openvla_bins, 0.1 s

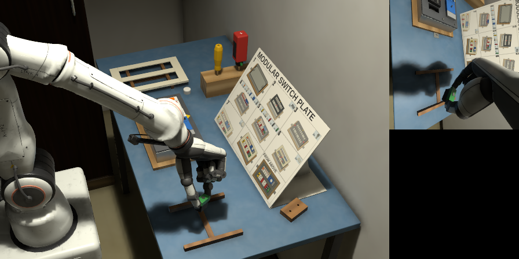R 19 180 1345, 17 95 26, 49 -31 82, 22, tips 21 38 176, 22 98 178, 9 64 89, -14 61 80, -31 60 72. Base. Camera 1155, -1 -74 -67

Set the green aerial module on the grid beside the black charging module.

120 120 136 131 136 133 12 128 128 128 128 128 128 128 128 128 128 128 128 128 128 128 128 128 128
